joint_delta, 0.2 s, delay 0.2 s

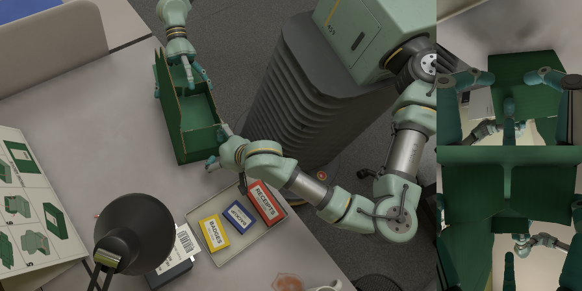R joints 49 45 -54 96 -81 59 44, 519 -82 833, 12 91 -41, -84 31 45, 142, tips 0 -98 137, 82 47 139, -60 35 148. L joints 75 48 -79 104 -104 75 53, 503 134 830, 7 -54 -84, 92 35 -15, 48, tips 0 32 133, 28 -16 133, -27 -16 133. Torso joints 259. Base. Camera 763 448 1660, -28 -36 -89, -91 39 13

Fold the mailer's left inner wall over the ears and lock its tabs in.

R499500500499501500501500t500505503i490494506m504497500 L525453455518424515577501t500500500i500500501m499500501 B500500500
